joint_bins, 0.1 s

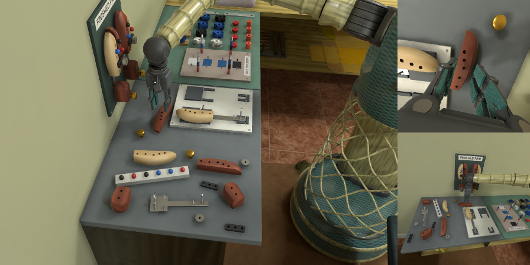R joints 119 77 52 92 -84 -81 -14, 679 -668 78, 0 1 -100, 44 -90 0, 37. Torso joints 588. Base. Camera 1351 99 953, -53 -46 -71, -66 75 2

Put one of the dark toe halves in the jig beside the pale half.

128 128 128 127 128 128 128 139 128 128 128 128
